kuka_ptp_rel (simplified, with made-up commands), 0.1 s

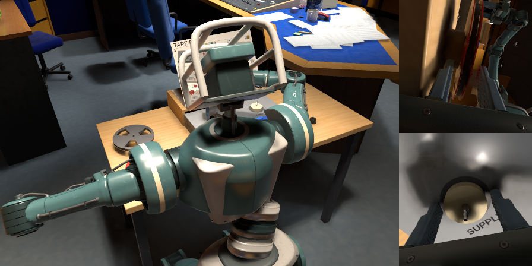R joints 92 44 -91 94 -89 90 74, 496 -218 84, 0 0 -100, -41 -91 0, 68. L joints 54 78 -97 100 8 62 -46, 353 227 37, 13 -99 0, 0 0 100, 32. Torso joints 269. Base. Camera -524 338 838, 74 -34 -59, -43 -90 -2

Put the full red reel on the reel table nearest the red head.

; hold
